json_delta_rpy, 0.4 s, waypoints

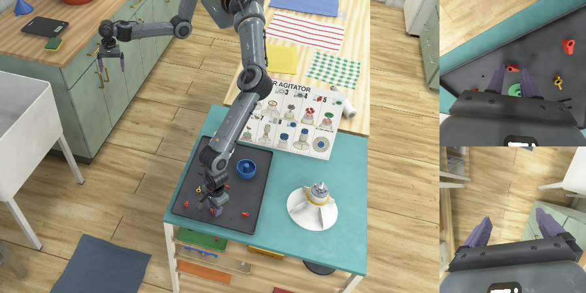R 529 -203 73, 8 13 -99, 97 -23 5, 94. L 331 712 26, 0 0 -100, 31 -95 0, 35. Base. Camera 638 1391 1238, -28 -60 -75, -93 37 4

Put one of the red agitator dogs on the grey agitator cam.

{"right": {"position": {"x": -0.4, "y": 0.0, "z": 0.0}}, "left": {"position": {"x": 0.5, "y": 0.5, "z": -0.6}, "rotation": {"roll": 0.1, "pitch": -0.1, "yaw": 0.0}, "grip": 0.20}, "base": {"forward": 0.1, "left": 0.0, "turn_left": 0.0}}
